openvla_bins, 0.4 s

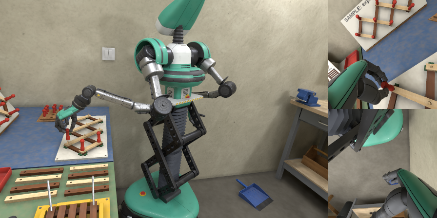R 270 95 1517, 77 51 -39, -27 80 54, 96, tips 15 -12 123, 21 106 124, 4 106 125, -13 107 122, -28 104 102. L -450 97 969, -10 92 38, 96 -1 27, 12, tips 14 -33 124, 23 -61 125, 6 -59 125, -10 -43 56, -22 -41 51. Base. Camera 557, 9 -94 -34

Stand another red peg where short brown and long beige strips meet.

128 128 128 128 128 128 255 128 128 128 128 128 128 128 128 128 128 128 128 128 128 128 127 134 129 129 126 129 0 128 128 128 128 128 128 128 128 128 128 128 128 128 128 128 128 128 128
